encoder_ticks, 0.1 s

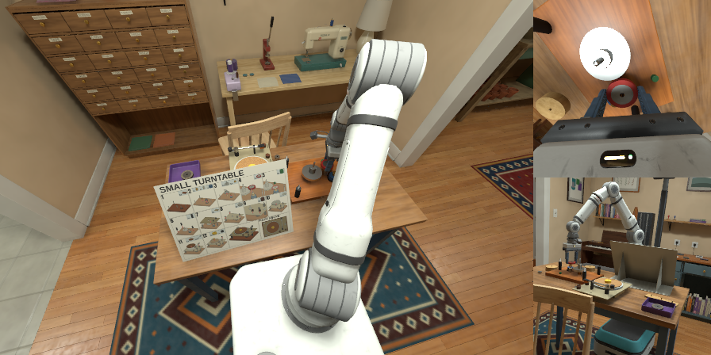R joints 27 36 105 0 38 -100, 533 -236 901, 1 0 -100, 96 -29 1, 54. Torso joints 518. Base. Head -11 51. Camera -2 136 1546, 61 -11 -78, -18 -98 0
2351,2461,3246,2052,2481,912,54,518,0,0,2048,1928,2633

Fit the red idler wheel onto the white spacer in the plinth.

2359,2476,3245,2050,2466,906,45,518,0,0,2048,1928,2634
